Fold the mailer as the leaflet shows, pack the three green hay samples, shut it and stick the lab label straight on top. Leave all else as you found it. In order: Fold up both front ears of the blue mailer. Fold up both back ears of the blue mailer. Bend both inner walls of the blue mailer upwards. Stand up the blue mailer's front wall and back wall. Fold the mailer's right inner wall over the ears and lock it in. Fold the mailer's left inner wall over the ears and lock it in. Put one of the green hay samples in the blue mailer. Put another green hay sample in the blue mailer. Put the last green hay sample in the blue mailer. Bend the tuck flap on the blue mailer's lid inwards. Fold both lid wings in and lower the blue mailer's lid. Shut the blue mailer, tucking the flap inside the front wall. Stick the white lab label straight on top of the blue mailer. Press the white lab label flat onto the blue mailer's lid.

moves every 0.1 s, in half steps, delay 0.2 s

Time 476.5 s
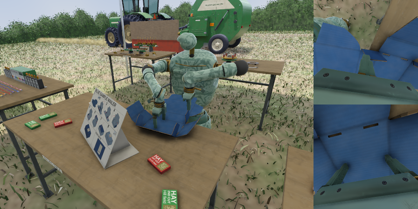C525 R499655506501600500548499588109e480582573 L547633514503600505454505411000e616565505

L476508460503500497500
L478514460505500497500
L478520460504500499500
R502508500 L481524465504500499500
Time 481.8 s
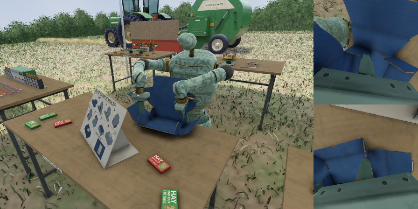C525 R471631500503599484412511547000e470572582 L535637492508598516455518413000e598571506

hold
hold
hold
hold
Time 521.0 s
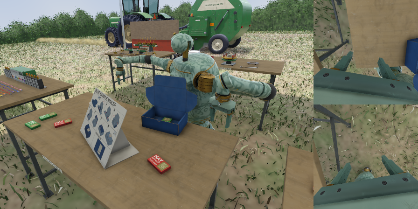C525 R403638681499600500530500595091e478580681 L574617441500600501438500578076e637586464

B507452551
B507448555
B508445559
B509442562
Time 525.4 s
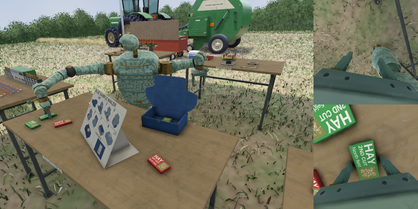C525 R290656544500600500430500571079e319586608 L577617586500600500402500480076e584586654

R500498500500500500497
R500500500500500500497
R500500500500500500497
R500500502500500500497
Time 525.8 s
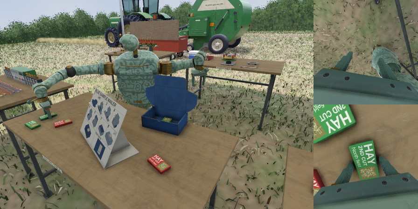C525 R289655544500600500430500571073e319586608 L577617586500600500402500480076e584586654

R500498502500500500497
R500498500500500500497
R500498500500500500497
R500500500500500500497
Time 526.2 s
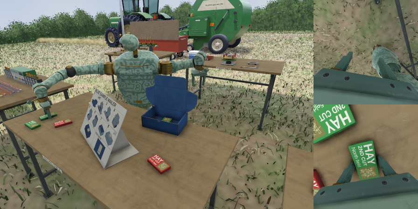C525 R289655544500600500430500571067e319586608 L577617586500600500402500480076e584586654

R500500502500500500497
R502500500498500500497
R502498500498500500497
R500498502500500500497
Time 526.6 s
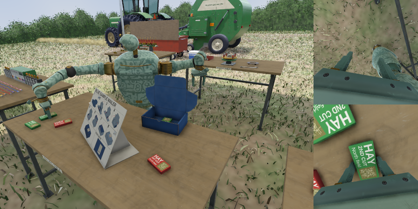C525 R289656544500600500430500571061e319586608 L577617586500600500402500480076e584586654

R500498502500500500497
R500500500500500500497
hold
R500500500500500500497
hold
R500500500500500500497
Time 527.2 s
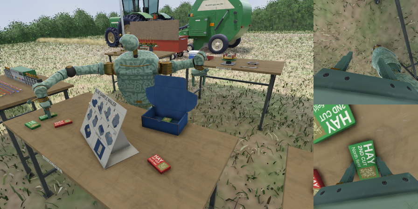C525 R289655544500600500430500571057e319586609 L577617586500600500402500480076e584586654

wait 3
R500462502
R502422502
R512404503
R530410502
R567426504502498500500
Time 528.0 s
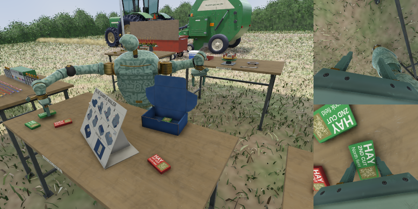C525 R289648544500600500430500571057e319584610 L577617586500600500402500480076e584586654

R603440508500496500500
R622450512500496500500
R630458512500496500500
R633468510500496498500
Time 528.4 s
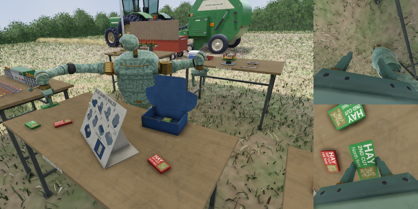C525 R303632545500600499429500570057e318581616 L577617586500600500402500480076e584586654

R635476509500496498500e500486492
R637486509502496498500e502482480
R637492509500496498500e505482468
R637498509501496496500e509482457
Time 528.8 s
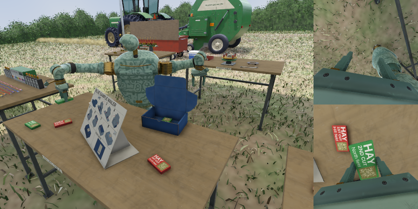C525 R330624547499600499427500568057e317580618 L577617586500600500402500480076e584586654

R638496507501494496500e516476446
R638496507e523472431
R636498505500496498500e530470418
R636500503500494498500
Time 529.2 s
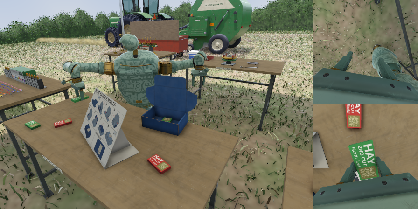C525 R359623549499600500424500566057e320575609 L577617586500600500402500480076e584586654

R637502501
R638504497501496496500
R639506493501496496500
R636506484500494498500
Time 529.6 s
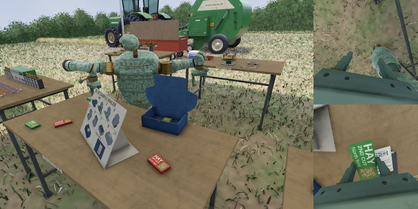C525 R387623549499600500423499563057e328570590 L577617586500600500402500480076e584586654

R633506469500494498500
R624506449500496498500
R617508433500496498500
R611508422498496498500
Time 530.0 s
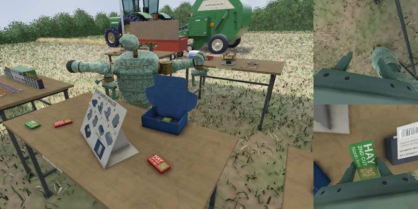C525 R416624545499600500420499560057e348568569 L577617586500600500402500480076e584586654

R606508415498496498500
R603508410498494498500
R603510410
R603510412498496498500
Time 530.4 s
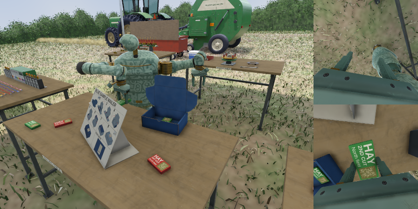C525 R439626530499600501419499558057e372568556 L577617586500600500402500480076e584586654

R595508418498496500500
R562504448
hold
hold
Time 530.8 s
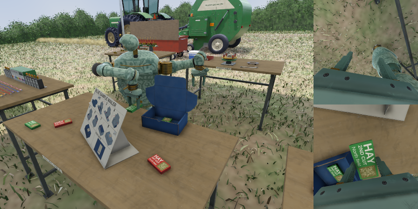C525 R460628511499600501417499556058e401571552 L578617586500600500402500480076e584586654

hold
hold
hold
R502498500
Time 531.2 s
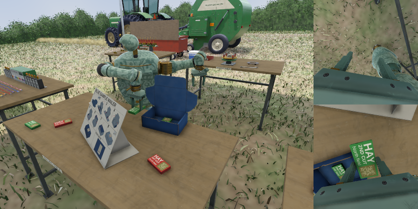C525 R463628509499600500417499555057e406571552 L577617586500600500402500480076e584586654

R502500498
hold
hold
R500498502
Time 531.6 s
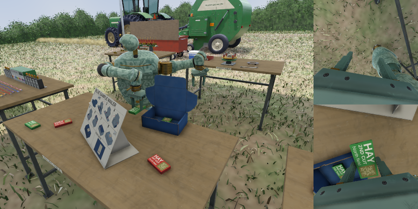C525 R464628509500600500417500555057e406572552 L577617586500600500402500480076e584586654

hold
B501504502
B503514509
B506528518
B509540526
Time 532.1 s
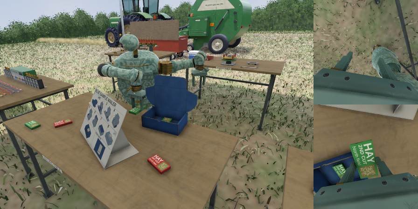C525 R465628508500600500417500555057e407572552 L578617586500600500402500479076e584586654

B510547530
B510547530
B509542526
B507531519
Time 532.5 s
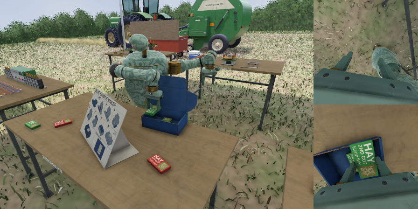C525 R494628504500600500412500548057e429572544 L601618591500600500404500472076e599586658

B504516509
hold
hold
hold
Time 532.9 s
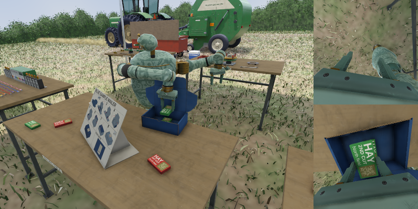C525 R512628502499600500410499544057e449572538 L615618594499600500406499467076e612586662

hold
hold
hold
hold
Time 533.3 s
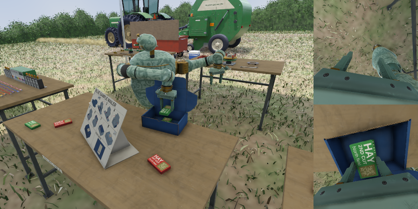C525 R511628503499600500410500544057e448572538 L614618594500600500405500467076e612586662

hold
R487506512500502500500
R477518522500504498500
R480546516500504498500
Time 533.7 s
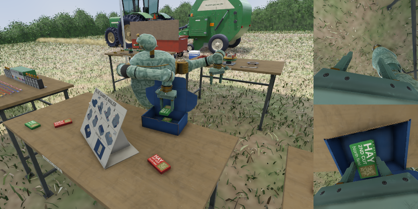C525 R511628503500600500410500544057e448572538 L614617594500600500405500467076e612586662

R492572507
R502580502
R502570500
R500554502
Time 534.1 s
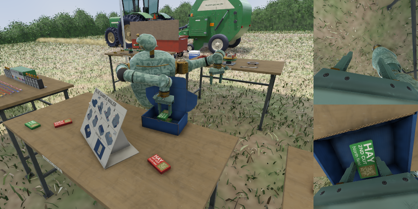C525 R508640505500600500412500547057e442577536 L614617594500600500405500467076e612586662

R500540500500500500518
R500520500
hold
R498500500
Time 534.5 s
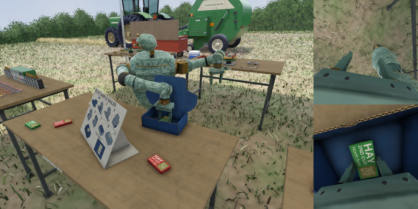C525 R508651505500600500411500547074e443584536 L614617594500600500405500467076e612586662

hold
hold
hold
hold
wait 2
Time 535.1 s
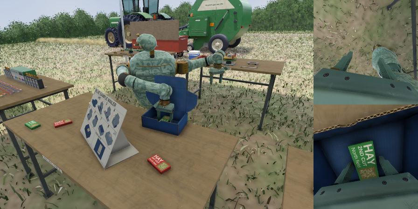C525 R508651505500600500411500546075e443585536 L614617594500600500405500467076e612586662

R498498502
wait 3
R500460500
R500424502
R495408503
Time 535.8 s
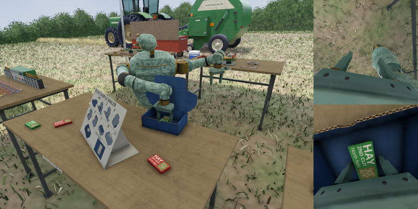C525 R508651505500600500411500547075e443585536 L614617594500600500405500467076e612586662

R485414505
R452426512500494500500
R418442521500488502500
R390462525500484502500
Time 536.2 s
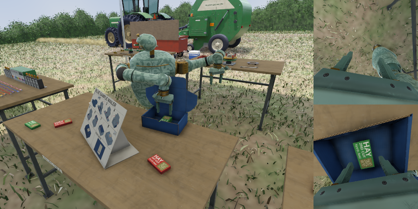C525 R506634506500600500411500546075e441574536 L614617594500600500405500467076e612586662

R377480529502482502500
R372488534502482502500
R373490540502482502500
R377490549502480502500
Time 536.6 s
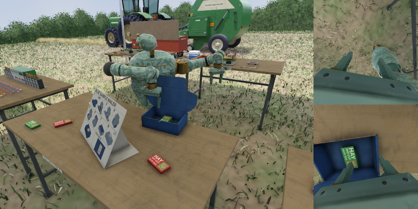C525 R485625510499600499407500537075e418567537 L614617594499600500405500467076e612586662

R381492558502480502500
R386494565502482502500
R388496572502482502500
R390496574502482502500
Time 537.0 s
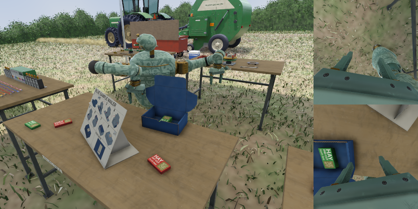C525 R459622520499600499403499523075e392565546 L614617594499600500405500467076e612586662

R389496576503482505500
R390496574503482505500
R388496572502482502500
R384498563502482502500
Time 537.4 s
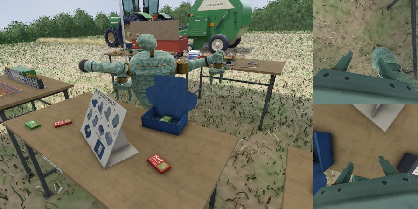C525 R435621535498600498401498510075e370566564 L614617594499600500405500467076e612586662

R378500553501480504500
R375502540501480504500
R373504530501482504500
R371506519503482505500
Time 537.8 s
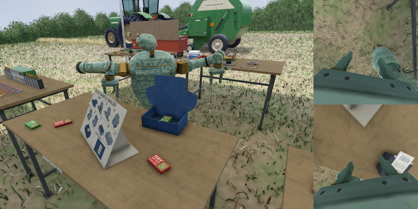C525 R410620548497600498400497496075e353576590 L614617594499600500405500467076e612586662

R368508513503482505500
R369512502502482502500
R368516494501482504500
R368520484501482504500
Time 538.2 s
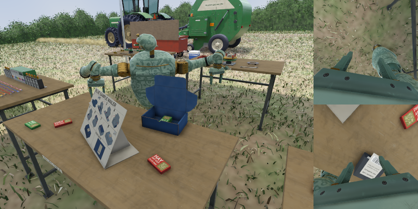C525 R383622552497600498402497482075e349591611 L614617594500600500405500467076e612586662

R370524478501482504500
R369526474501482504500
R369526472501482504500
R371524470501482504500
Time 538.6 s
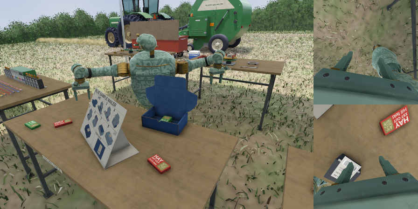C525 R356626549497600497405496469075e349593619 L614617594500600500405500467076e612586662

R371524472499482506500
R371526472499482506500
R373526473499482504500
R387522476501484504500
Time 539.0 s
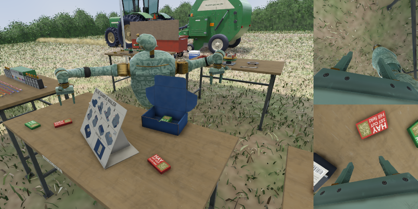C525 R329631543496600497410495457075e349589613 L614617594500600500405500467076e612586662

R404518481501488504500
R417516484499490504500
R447510491499492504500
R478504495
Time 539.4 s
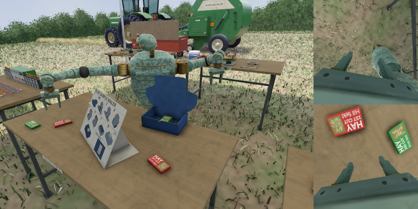C525 R306636538496600497415495447075e350585598 L614617594500600500405500467076e612586662

hold
hold
hold
B498497502
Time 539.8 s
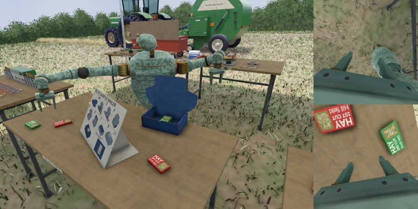C525 R299637536495600496417493444075e352585591 L614617594500600500405500467076e612586662

B494493507
B489488512
B485483516
B481478519
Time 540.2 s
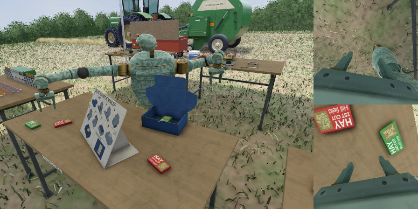C525 R299637535494600496418493444075e351585591 L613618596500600500406500467076e610586664

B477474523
B474470527
B472466531
B470463533
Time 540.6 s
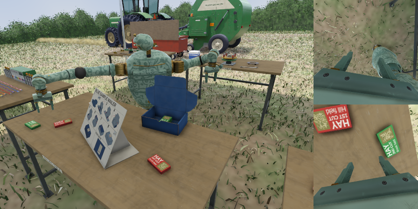C525 R296637533494600496420493440075e345585591 L608618608500600500407500462076e600586678

B469462534
B468461535
B467460536
B467461535
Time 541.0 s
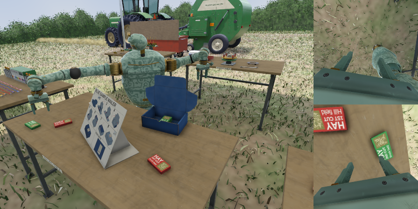C525 R291637527495600495427493432075e335585589 L593617634500600500412500453076e580586701

B467462534
B469463533
B471465532
B474468529
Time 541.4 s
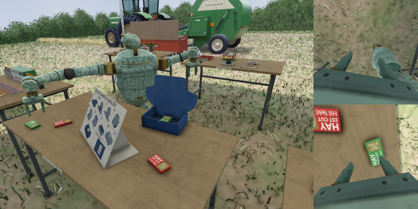C525 R287637520495600495435493425075e324585587 L576617659500600500417500444076e556586724

B476472525
B479476521
B483481518
B488486514
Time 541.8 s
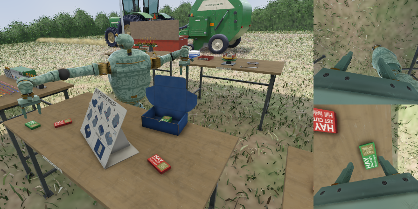C525 R285637514496600494441493420075e315585584 L561617676500600500422500437076e534586740

B492491509
hold
hold
hold
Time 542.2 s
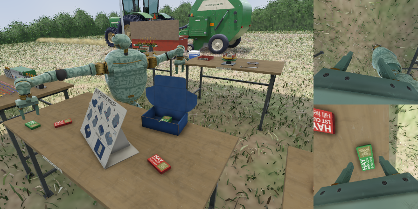C525 R284637511496600494445493417075e312585582 L552617686500600500425500433076e523586748

hold
hold
R490530506500502498511
R481558510502504498500
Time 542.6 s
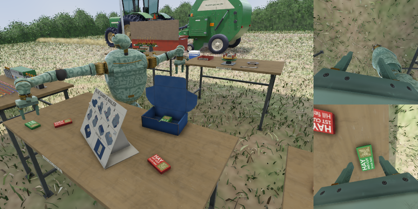C525 R284637511496600494445493417075e311585582 L552617686500600500425500433076e523586748

R479564510502504498500
R486556507502504498497
R490546506
R495540505
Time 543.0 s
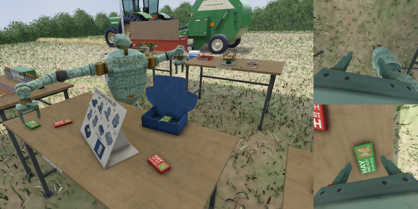C525 R281647512497600496443495418086e312587581 L552617686500600500425500433076e523586748

R497522503
R498506502
R500500502498500500497
R500500500
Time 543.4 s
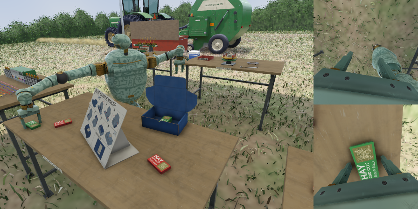C525 R279655513497600496442495418084e314590579 L552617686500600500425500433076e523586748

R500500500500500500497
hold
R500500500500500500497
hold
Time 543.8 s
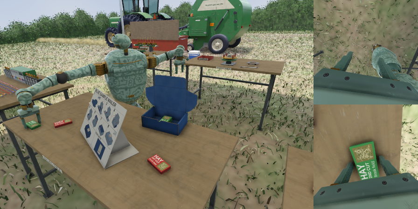C525 R279655513497600496442495419077e313590580 L552617686500600500425500433076e523586748

R500500500500500500497
hold
R500498500500500500497
hold
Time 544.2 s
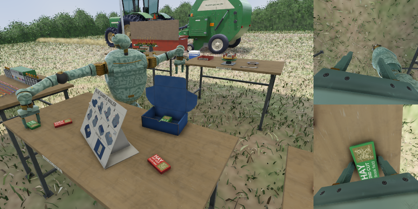C525 R279655513497600496442495418071e314590579 L552617686500600500425500433076e523586748

R498500502500500502497
hold
R500500502500500500497
hold
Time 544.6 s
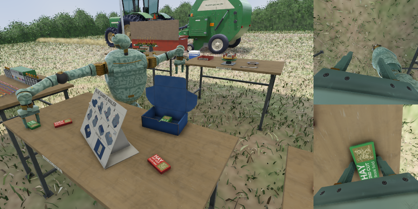C525 R279655513497600496442495418065e313590580 L552617686500600500425500433076e523586748

R500498500500500500497
hold
R500500500500500500497
hold
